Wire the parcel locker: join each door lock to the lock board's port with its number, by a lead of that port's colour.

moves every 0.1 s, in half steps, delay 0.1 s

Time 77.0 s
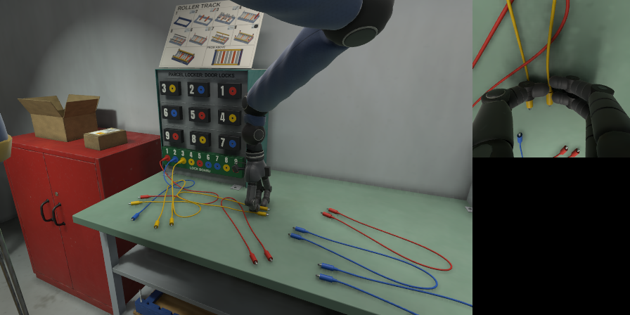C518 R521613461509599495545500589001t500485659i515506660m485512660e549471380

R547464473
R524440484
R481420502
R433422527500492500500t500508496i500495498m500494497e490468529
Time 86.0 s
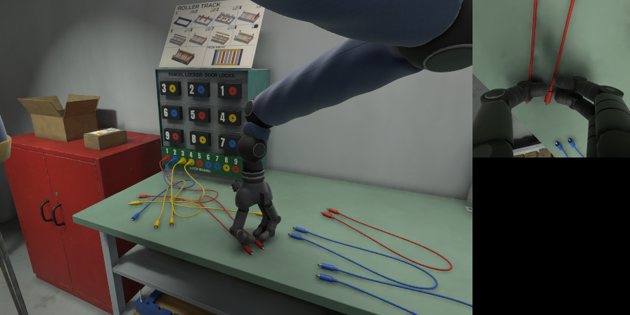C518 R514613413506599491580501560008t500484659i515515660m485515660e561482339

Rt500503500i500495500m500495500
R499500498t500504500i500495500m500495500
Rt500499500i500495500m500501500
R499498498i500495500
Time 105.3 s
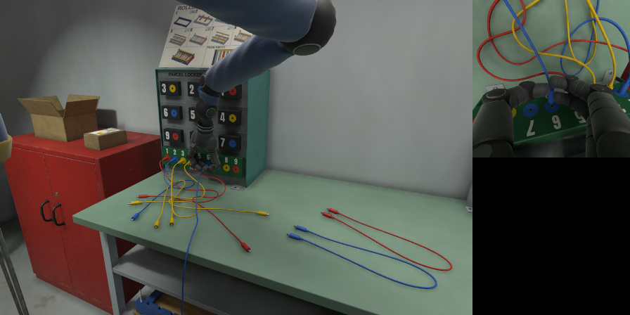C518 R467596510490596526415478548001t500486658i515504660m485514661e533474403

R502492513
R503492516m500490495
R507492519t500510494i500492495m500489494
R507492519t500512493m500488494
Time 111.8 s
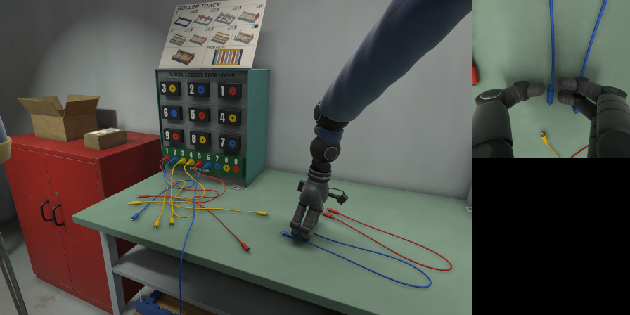C518 R553614426492599506441499419020t500478659i515519659m485521660e565461336

Rt500504500i500496501m500495500
Rt500503500i500496501m500495500
Rt500503500i500497501m500495500
Rt500503500i500497501m500495499
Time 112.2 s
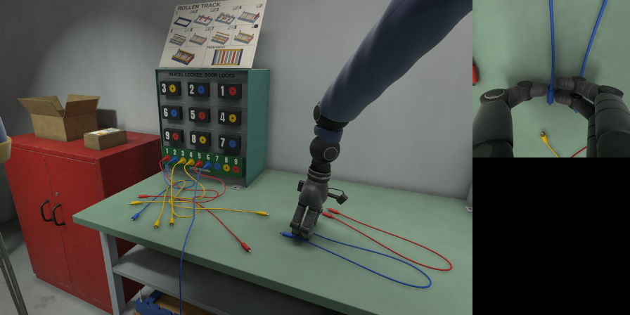C518 R553614426492599506441500419009t500484658i515514659m485515660e565461336

Rt500498500i500497501m500500499
Ri500497501
Ri500497501
Ri500497502
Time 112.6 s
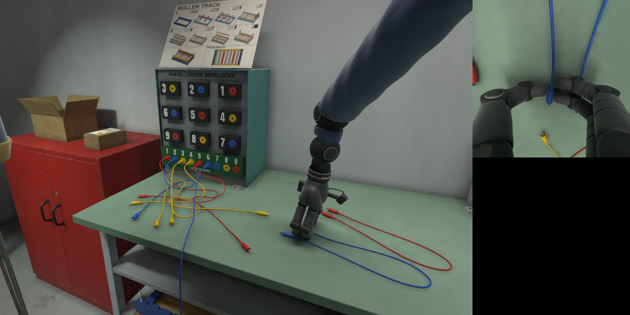C518 R553614426491599506441500419007t500483658i515511658m485514660e565461335

Ri500497502
Ri500497502
Ri500497501
Ri500497501
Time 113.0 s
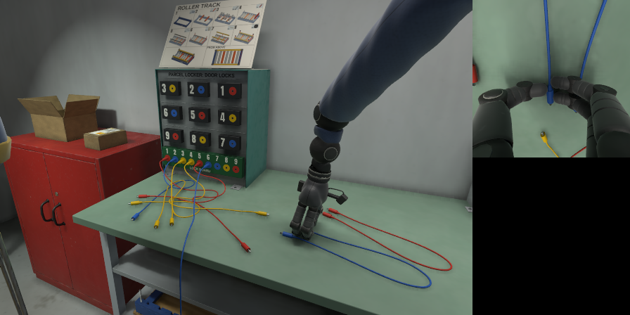C518 R553614426491599506441500419006t500482658i515507659m485514660e565461335

Ri500497501
Ri500497501
Rt500503499i500500501m500498499
Rt500508497i500497499m500494498
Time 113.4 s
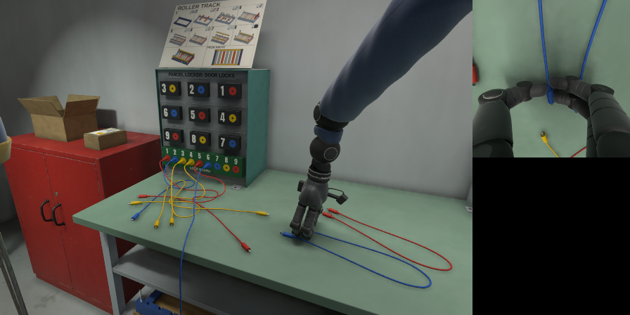C518 R553614426491599506441500419005t500482658i515504659m485515660e565461335

Rt500512494i500494496m500491496
Rt500512494i500493496m500490495
Rm500490495
Ri500493497
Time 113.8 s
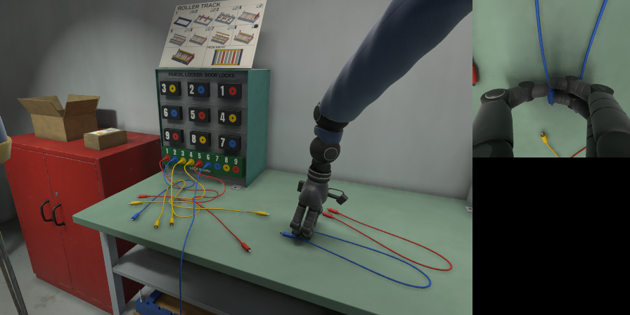C518 R553614426491599506441500419001t500486657i515504658m485514660e565461335

Rt500510495
hold
hold
R500498500
hold
hold
R499498498
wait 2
R496486502
R489474505
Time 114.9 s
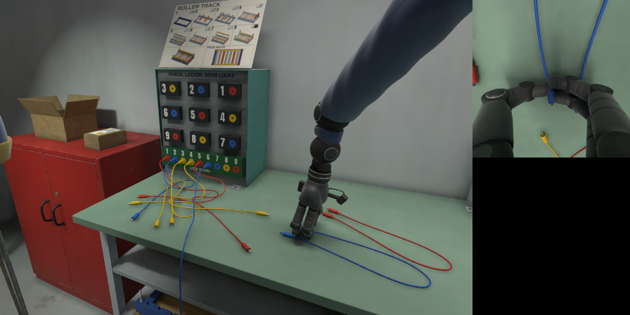C518 R553614426491599506441500419001t500486657i515504658m485514660e565461335

R471458518502508499500m500490496e500486504
R448450531501520502500t500507497i500495498m500492497e499486512
R427446546502534504500e498492523
R410452558502544504500t500508496i500494497m500491496e496500529
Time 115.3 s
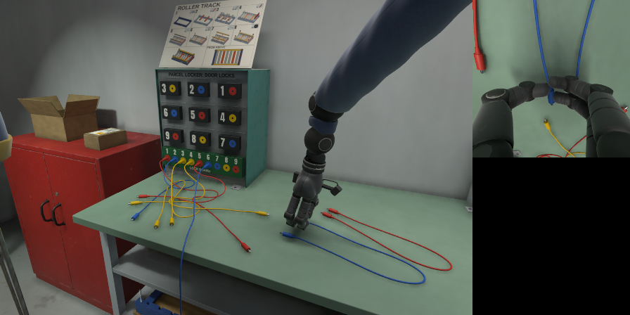C518 R545606431491599508433500425001t500486658i515504659m485514661e565458337

R402452569503552505500t500510494i500493496m500490495e493504541
R393458573502556508500t500511493i500492495m500489494e489508556
R390464577502558510500t500512493i500491495m500488494e486516560
R391468578504558509500e484520563
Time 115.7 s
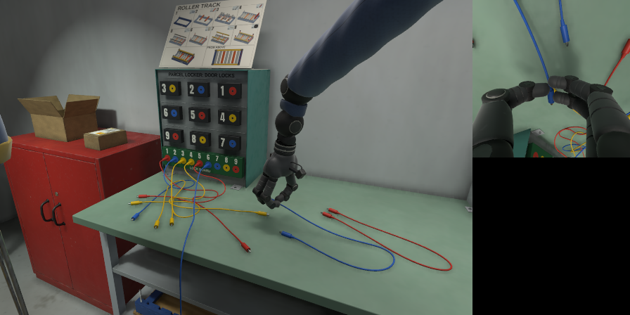C518 R524597446491599513410498456001t500486658i515504659m485514661e563459347

R393472577504558509500e480520569
R392474580503560512500e477522573
R394478584504560514500e473522577
R396484585504558514500
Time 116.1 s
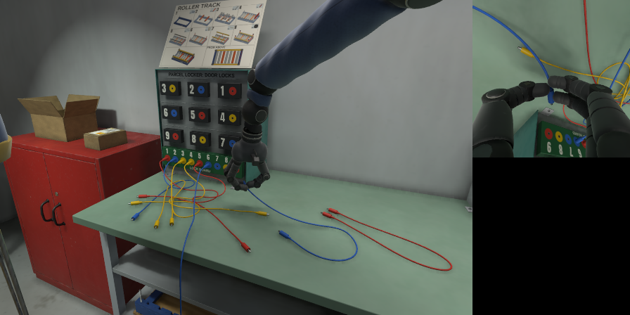C518 R502591463491598519400491498000t500486658i515504659m485514661e558462363

R399488590504556514500
R402492593504552514500
R412502595503546512500e453532587
R431510593502538510500
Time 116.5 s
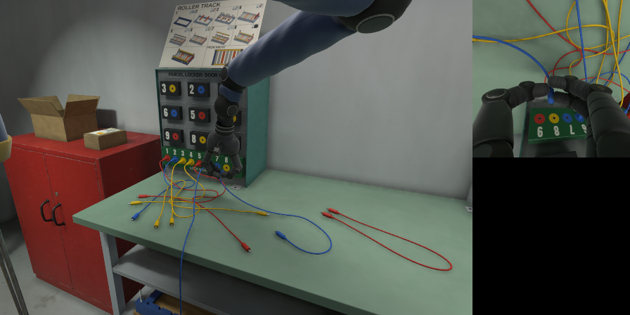C518 R481590482490596525409481536000t500486658i515504659m485514661e548469382

R456520581502524508500
R482526564502512504500
R499522540503506501500
R503514521
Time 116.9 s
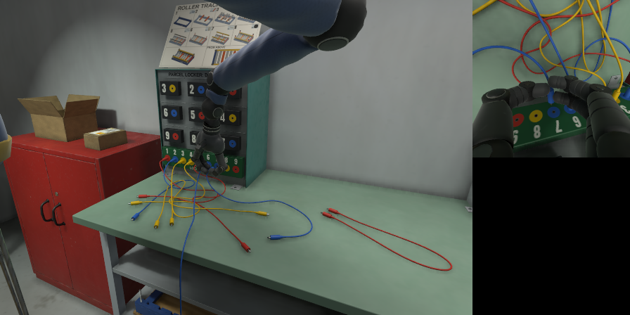C518 R474595499490596527416477550000t500486658i515504659m485514661e540475393

R503504507t500511494i500492496m500489495
Rt500509496i500494497m500491496
Rt500509495
hold
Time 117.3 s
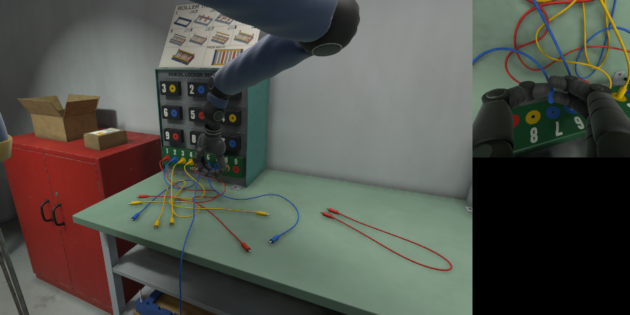C518 R474596500490596528417477550000t500486659i515504660m485514661e540475393

Rm500490495
R500496504
R503494512
R506494517500498500500
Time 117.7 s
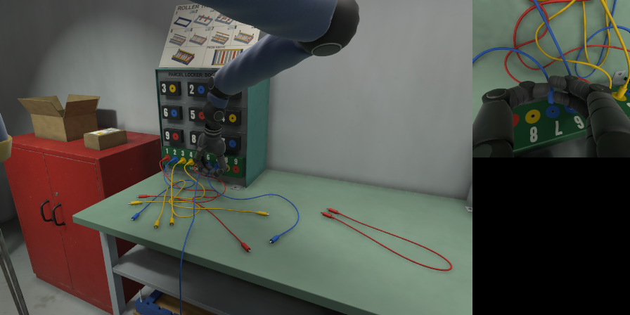C518 R475596502490596528417477550000t500486659i515504660m485514661e540475394

R508494521
R506494517
R504494514
R502494510e495492509
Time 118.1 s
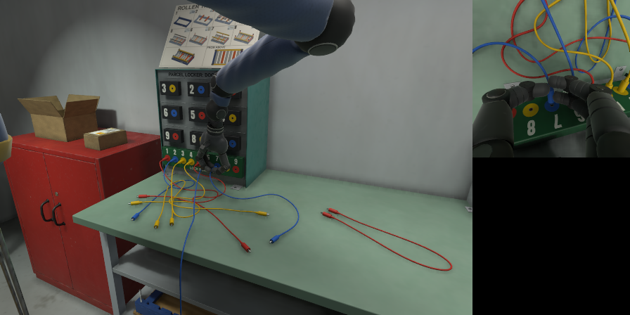C518 R477596505490596528416477549000t500486659i515504660m485514661e539475395

R503492512e495492509
R506490517i500493496
R508492521t500511493i500492495m500489493
R508492521t500512493i500491495m500488493
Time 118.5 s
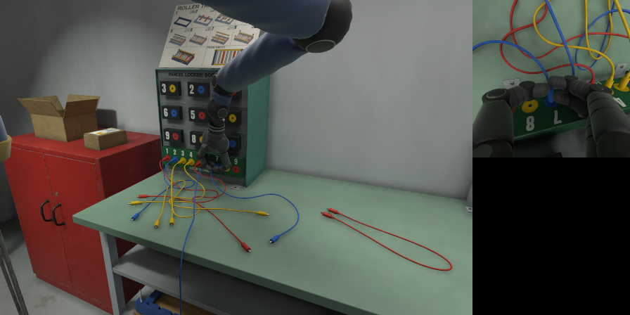C518 R478595508490596527416477549001t500486659i515504660m485514662e538474397

R505494515t500513492m500487492
Rm500487493
hold
hold
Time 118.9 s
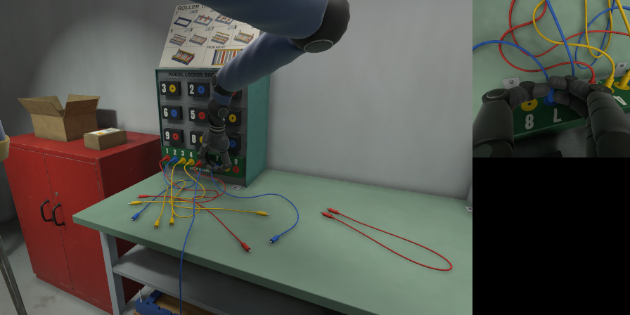C518 R478595508490596527416477549000t500486659i515504660m485514662e537474397

R503494507t500511493i500493495m500489493
R501496502t500503496i500503498m500496496
R500498500t500494500i500514500m500505498
Rt500491501i500517501m500507499
